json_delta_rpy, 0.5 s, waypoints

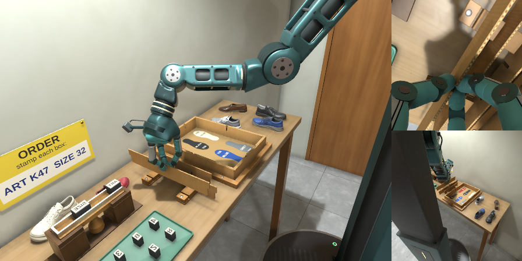R 557 169 910, 0 0 -100, -39 -92 0, 0, tips 0 -10 153, 6 4 152, -7 4 152. Base. Camera 312 728 1356, 23 -84 -49, -97 -23 -6

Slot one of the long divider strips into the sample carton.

{"arm": {"position": {"x": -48.8, "y": -113.9, "z": 24.2}, "rotation": {"roll": -0.1, "pitch": 0.2, "yaw": -0.1}, "thumb": {"thumb_x": 0.0, "thumb_y": 14.2, "thumb_z": -7.6}, "index": {"index_x": -12.1, "index_y": -10.0, "index_z": -9.1}, "middle": {"middle_x": 13.0, "middle_y": -9.0, "middle_z": -9.1}}}
